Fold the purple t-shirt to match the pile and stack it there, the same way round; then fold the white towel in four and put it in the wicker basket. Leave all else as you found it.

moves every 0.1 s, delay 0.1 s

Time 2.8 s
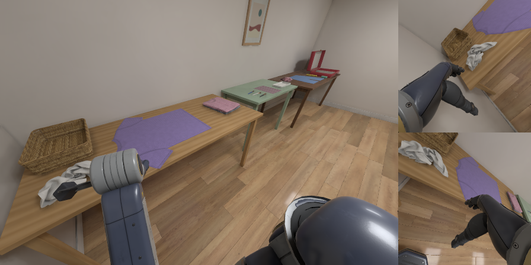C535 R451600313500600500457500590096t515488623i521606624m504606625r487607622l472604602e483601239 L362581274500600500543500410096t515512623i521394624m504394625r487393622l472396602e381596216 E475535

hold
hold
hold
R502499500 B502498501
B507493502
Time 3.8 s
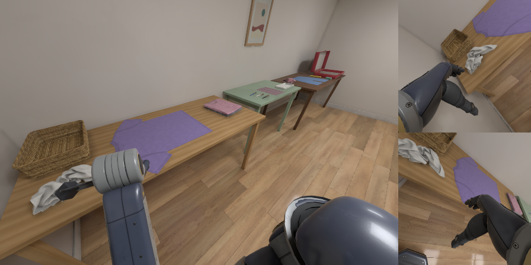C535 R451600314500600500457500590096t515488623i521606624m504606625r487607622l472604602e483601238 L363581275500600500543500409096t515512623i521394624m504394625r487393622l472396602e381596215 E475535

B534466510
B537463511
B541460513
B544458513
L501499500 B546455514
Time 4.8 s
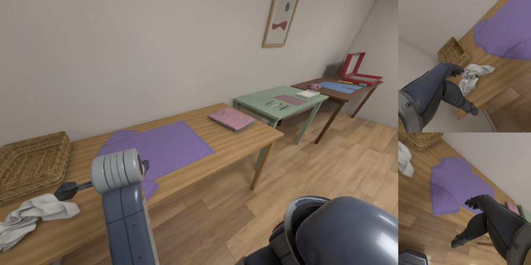C535 R451600314500600500457500590096t515488623i521606624m504606625r487607622l472604602e482601235 L362581275500600500543500409096t515512623i521394624m504394625r487393622l472396602e380596213 E475535

B551450515
B550451514
B548453515
B546455514
B544457513
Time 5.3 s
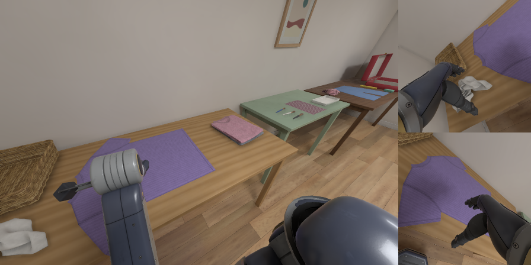C536 R450600313500600500457500590096t515488623i521606624m504606625r487607622l472604602e482601235 L362581274500600500543500409096t515512623i521394624m504394625r487393622l472396602e380596213 E475535

B541460513
B538463512
B535466510
B531469509
B526474508
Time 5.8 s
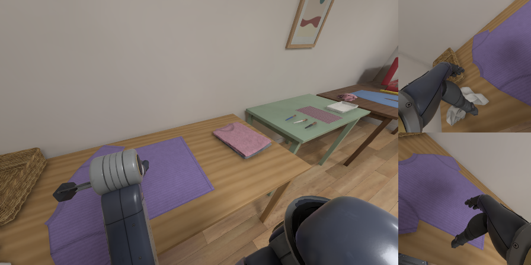C536 R450600313500600500457500590096t515488623i521606624m504606625r487607622l472604602e482601236 L362581274500600500543500410096t515512623i521394624m504394625r487393622l472396602e380596213 E475535

B522478507
B518483505
B513487504
B508492503
hold
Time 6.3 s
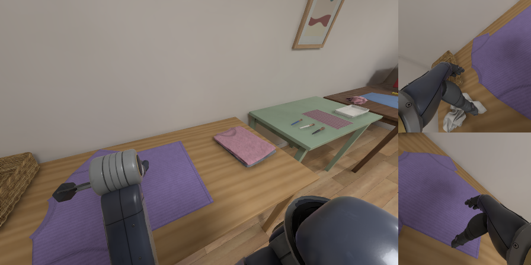C536 R450600313500600500457500590096t515488623i521606624m504606625r487607622l472604602e483601237 L362581274500600500543500410096t515512623i521394624m504394625r487393622l472396602e381596214 E475535

hold
hold
R511500503500497500500t500503501i500498501m500499500r500498500l500499501 L508505500t500497501i500502501m500501500r500502500l500501501e502503494
R523501509500494500500t500509502i500496501m500498500r500496500l500497501 L515512501t500491502i500504501m500503500r500504500l500503502e504507487
R529502511500492501500t500503501i500499500m500499500l500498501 L518515500500501500500t500497501i500501500m500501500e506509483
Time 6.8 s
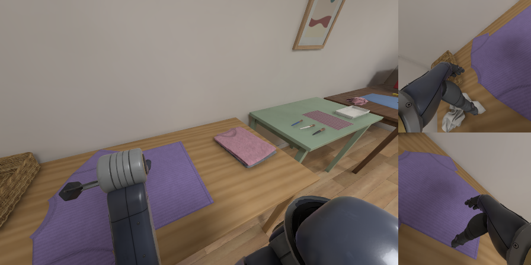C535 R454600315500600500455500589096t515490624i521604625m504606625r487605622l472603603e484601239 L364583275500600500543500409096t515510624i521396625m504394625r488395622l472396603e382597215 E475535

R530502510500490500500t500511503i500494502m500494501r500496500l500498502 L519516499t500488503i500507502m500506501r500505500l500503502e507509482
R531503509500489500500t500500499i500497500m500497500l500501500 L520519498500501500500t500499500i500503500m500503500r500503500e508509478
R532506510500489500500t500503501i500496501m500499500r500496500l500496502 L521521497t500497501i500504501m500501500r500505500l500503502e508507475
R533508511500489500500t500512501i500492501m500499500r500497500e492492512 L522522497500501500500t500488501i500507501m500502500e510507474
R535509511500488500500t500502499i500500498m500496499r500495500e487481509 L523523497501502500500t500500499i500503500m500504500r500505500l501504502e512507473
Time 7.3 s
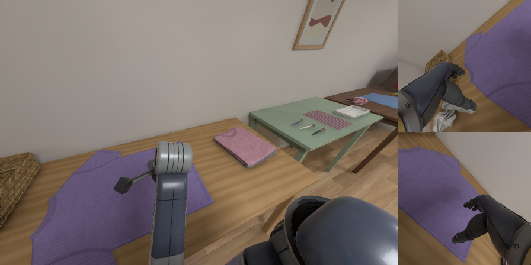C535 R470602321500600500438500579086t515497625i521595627m504602626r488599622l472599605e482602245 L374593274500600499541500409087t515502626i521402626m504399626r488402622l472401605e386601203 E475535

R534511510500486500500t500497499i500501498m500496500r500496500e485476512 L524525496i500501499r500505500l500503501e514507472
R534514510500486500500t500495498i500499497m500493500r500495500l501496502e485475518 L524526495500501500500t500502498i500503499m500507500r500505500l500505502e516512478
R532515510500486500500t500501499i500500499r500495500l501494503e486474523 L524527495500501500500t500499499i500502499m500504500r500505500l500502501e520520487
R531517509500486499500t500506500i500497500m500492500r500495500l500493503e488475528 L523528495500501500500t500494500i500503500m500507500r500505500l500506502
R529518508501485499500t500504500i500495500m500495500r500495500l500497501e491477531 L522528494500502500500t500496500i500504500r500505500
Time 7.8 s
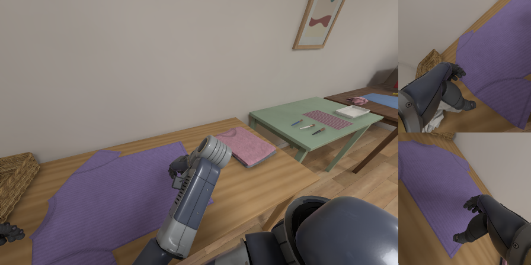C535 R487610326499600500420500560077t515501624i521592625m504593625r488592622l473593608e474590254 L387608272500600500539500408076t515498624i521408625m504406626r488409622l472407608e394608191 E475535

R527519506501485500500t500504500i500496500m500495500r500495500l500496501e494479533 L522527493t500496500i500505500m500508500r500505500l500507501
R524519505500486500500t500503500i500496500m500495500r500495500l500495501e498484534 L522526492500501500500t500496500i500504500m500505500r500505500
R520519504500486500500t500503500i500495500m500495500r500495500l500497500e501491532 L520526492500502500500t500496500i500504500m500505500r500505500l500504500
R516516503500488500500t500504500m500495500r500496500l499501499e502495526 L516521494t500496500i500505500m500505500r500504500
R512514502500491500500i500496500m500496500l499503498e502497519 L512516495t500496500
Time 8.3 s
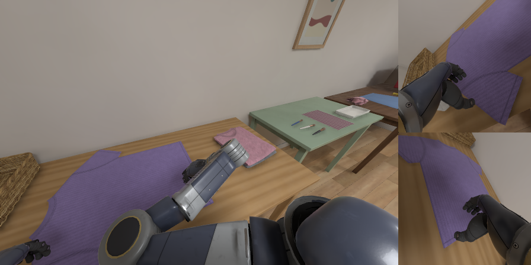C535 R499621329500600500407500537063t515507625i521584625m504585625r488584622l473582611e471580272 L397623268500600500536500407062t515492625i521415626m504416626r488417622l472417610e413622187 E475535

R509513501500493500500t500504500i500497500m500496500r500498500l499504498e502498515 L510514495500501500500t500496500i500505500m500504500r500502500l500501500e538524515
R509513501500493500500t500504500i500496500m500497500r500497500l499504498e502497513 L509513495500502501500t500496500i500504500r500502500l500501500e556537542
R509514501500493500500t500504500l499508498e502495513 L509512495t500495500e566534559
R508515501500493500500t500505500i500497500m500498500e502494512 L510513495t500489499i500506499m500504499e564521560
R508517500500493500500t501511499i500494499m500496499r500498500e503495512 L510514494499501499500t500498500i500502500m500502500r500502500l500502500e561509556
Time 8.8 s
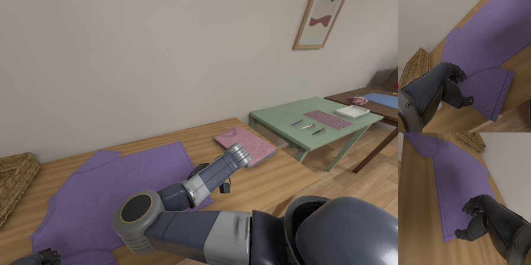C535 R504628330500600500403500523052t515513625i521579625m504580625r488580622l473587610e473578281 L402631266499600501534501406049t515485625i521421625m504421626r488420622l472418610e439637202 E475535

R508520499500492500500t500503500i500499500m500498500l500498500e504496514 L511516493t500501500e561498555
R507522499500491500500t500505499i500496500m500497500r500498500l500489500e505497515 L512518492500502500500t500502500i500500501m500501500r500502500l500502500e556491547
R506522500500491500500t499498500i500501500m500499500r500498500e504497514 L512517492i500501500e544489529
R505518499501493500500e504497511 L509514493499501501500l500501500e529490513
R503509499e502498506 L504507496e513495504
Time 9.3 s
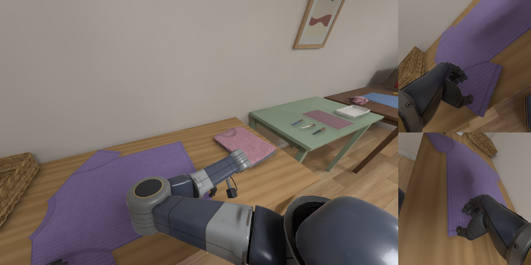C536 R507640330500600500400500508042t515519624i521575625m504576625r488577622l472579609e475576289 L407640262500600501532501405044t515483624i521424626m504424625r488423622l472421610e470636228 E475535

L501502498e502498499
Le499499499
hold
hold
hold
hold
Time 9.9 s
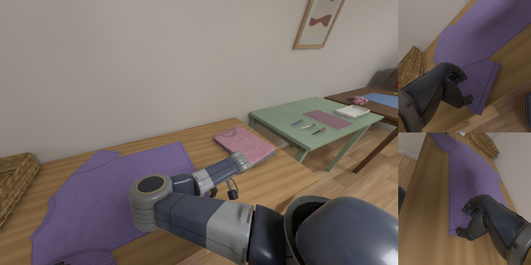C535 R508641330500600500400500506044t515518624i521576625m504576625r488577622l472579609e475576290 L408641262500600500532500405044t515482624i521424625m504424625r488423622l472421609e474635229 E475535

R501499499 L501499499
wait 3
E513511
E538535
E568562
L501499499 E586579
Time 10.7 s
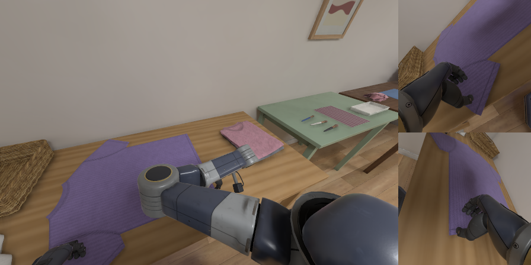C540 R517639330500600500401500515044t515518624i521576625m504576625r488577622l472579609e481574293 L411639270500600500523500403044t515482624i521424625m504424625r488423622l472421609e474633232 E480540

E583576
E559554
hold
hold
hold
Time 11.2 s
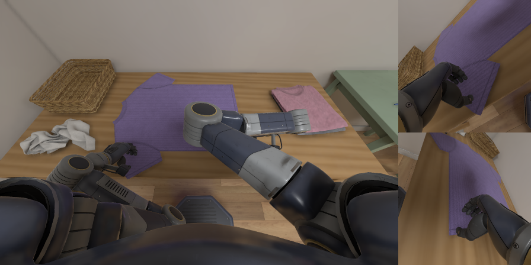C558 R549634323500600500412500548044t515518624i521576625m504576625r488577622l472579609e504568300 L430633302500600500489500401044t515482624i521424625m504424625r488423622l472421609e477627245 E500558

hold
hold
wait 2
R501503499 L500504499
R501508499 L500508499
R500511499 L501510500
